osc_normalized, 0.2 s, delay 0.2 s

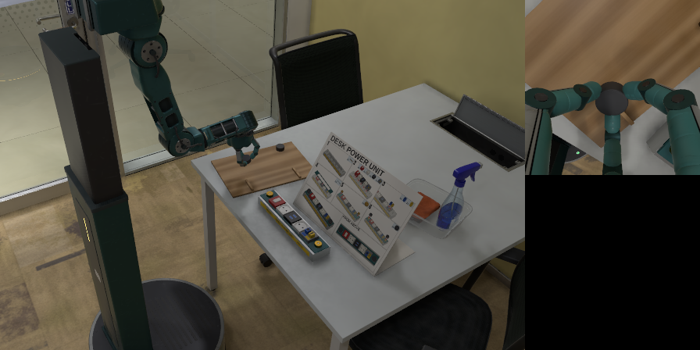R 467 81 96, 29 5 -96, 19 -98 1, 28, tips 0 -22 151, 18 11 152, -20 12 152. Base. Camera -441 -1307 1323, 45 64 -62, 83 -56 2

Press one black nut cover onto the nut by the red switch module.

[-0.009, -0.301, 0.033, -0.009, 0.097, -0.103, 0.83, 0.000, 0.000, 0.000, 0.000, 0.000, 0.000, 0.000, 0.000, 0.000, 0.000, 0.000, 0.000]
